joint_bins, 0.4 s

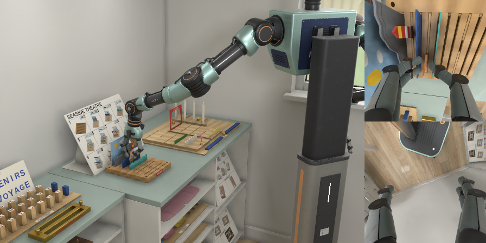R joints -58 6 126 4 -67 -16, 94 -254 70, 0 0 -100, 94 34 0, 126, tips 0 -75 146, 12 74 147, -12 74 147. L joints 3 52 45 58 -60 1, 340 705 82, 8 8 -99, -78 -61 -12, 13, tips 0 16 146, 12 -14 146, -12 -15 147. Torso joints 917. Base. Camera -1483 1227 882, 87 -37 -32, -39 -92 0

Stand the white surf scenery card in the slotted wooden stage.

128 128 128 128 128 128 255 128 128 128 128 128 128 128 128 128 102 148 166 145 120 153 27 128 128 128 128 128 128 128 128 128 128 128 128 128
